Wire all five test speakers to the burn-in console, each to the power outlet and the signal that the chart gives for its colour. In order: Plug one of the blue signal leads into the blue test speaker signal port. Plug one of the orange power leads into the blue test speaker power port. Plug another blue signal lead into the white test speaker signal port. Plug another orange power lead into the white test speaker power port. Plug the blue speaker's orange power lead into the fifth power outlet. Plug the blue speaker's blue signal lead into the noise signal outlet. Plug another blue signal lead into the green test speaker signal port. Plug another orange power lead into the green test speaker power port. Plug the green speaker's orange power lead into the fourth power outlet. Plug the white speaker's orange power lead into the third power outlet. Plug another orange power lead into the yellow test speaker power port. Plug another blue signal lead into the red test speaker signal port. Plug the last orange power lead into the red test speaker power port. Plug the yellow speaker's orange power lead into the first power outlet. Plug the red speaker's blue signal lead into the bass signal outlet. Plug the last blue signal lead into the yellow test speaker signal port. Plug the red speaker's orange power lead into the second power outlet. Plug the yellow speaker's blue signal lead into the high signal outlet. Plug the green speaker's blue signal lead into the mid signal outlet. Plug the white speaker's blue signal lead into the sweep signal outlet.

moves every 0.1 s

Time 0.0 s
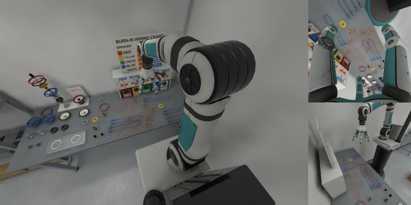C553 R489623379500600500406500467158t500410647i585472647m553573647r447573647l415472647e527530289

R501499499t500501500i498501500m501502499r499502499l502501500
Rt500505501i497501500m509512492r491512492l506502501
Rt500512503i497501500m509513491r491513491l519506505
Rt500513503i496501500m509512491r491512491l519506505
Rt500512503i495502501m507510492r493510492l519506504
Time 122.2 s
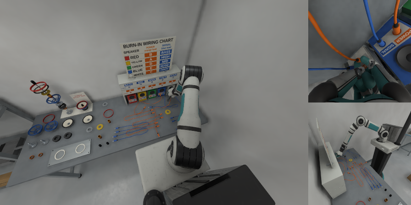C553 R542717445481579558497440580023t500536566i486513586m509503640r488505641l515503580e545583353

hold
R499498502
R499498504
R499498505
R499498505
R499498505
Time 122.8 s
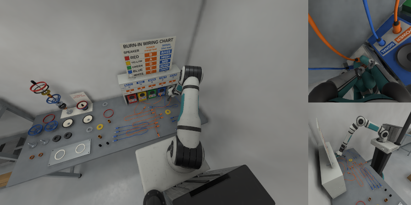C553 R542717447481579558497440580021t500535565i486514586m509500638r488503640l515503580e545583354

R498498503501500501500
R498500500504500502500
R500501497507500504500
R500501497511500503500
R501500497513501502500
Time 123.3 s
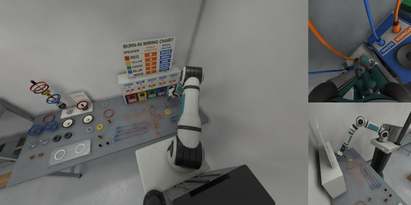C553 R542718447478573565500433574022t500536565i486514586m509500639r488502640l515503580e547585354

R501499498510502500500
hold
R500498499501500500500
hold
hold
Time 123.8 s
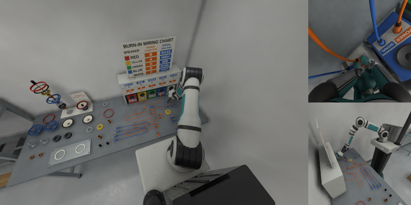C553 R542718446479567571501427569022t500535565i486514586m509501639r489503641l515503580e547586354

Rt500497527m500505502r501504499
Rm504508500r496507500
Rt500497527m503508500r497508500
Rt500497528m503508500r497508500
Rt500498528m505511505r497508503
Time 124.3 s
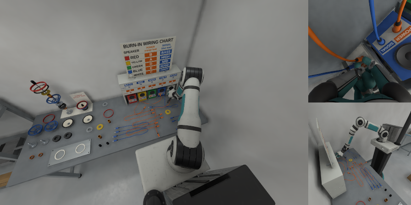C553 R543717447479567572501427568029t500535564i486514586m512508639r486510640l515503580e547586354

Rt500498527m501506505r501504504
Rt500498527m497502503r505500502
Rm492499501r504498502
Rm489498500r502499502
Rt500497527m490497500
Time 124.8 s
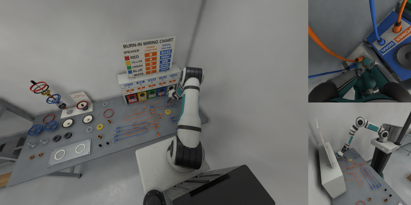C553 R542717447479567572501427568030t500536565i486514586m508512643r488514644l515503580e547586354

Rm497500502
Rm505503504
Rt500496527m512506505
R501500497500498498500t500496527m516505504
R502500494500496496500t500496528m514503501
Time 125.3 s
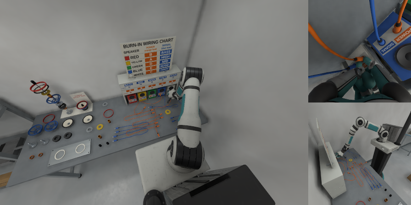C553 R543718446479567571499427568033t500536566i486513586m513514648r488514646l515503580e547586354

R503500491499495495500m510503499
R504501489499495495500t500497528m499501498
R504501489499494494500m492500499r501501501
R504501489499494494500m490499500
R504500490499494495500
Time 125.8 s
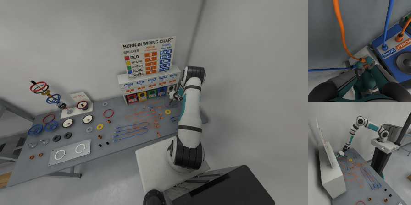C553 R545719441479570568485429569035t500535565i486513586m515516647r488515646l515503580e549584353

R504501490499495495500
R502501493499497497500t500497528m498499499
R501502496
Rt500496528m499500500
hold
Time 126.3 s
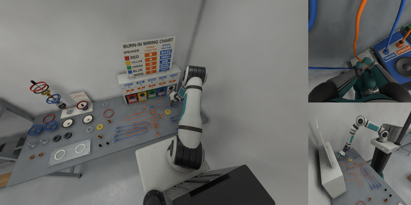C553 R546720438479572566479431569032t500535565i486513586m511515646r489515647l515503580e550583352

hold
R499498501t500498529
R498498503501499499500
R498499504
R498499504
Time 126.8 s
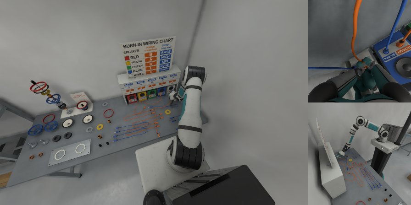C553 R545720440479572566477430568033t500536565i486513586m511515647r489515646l515503580e549584353

hold
Rr501501500
R499499500m499500500r502502501
Rr502503501
Rm498501499r503505502
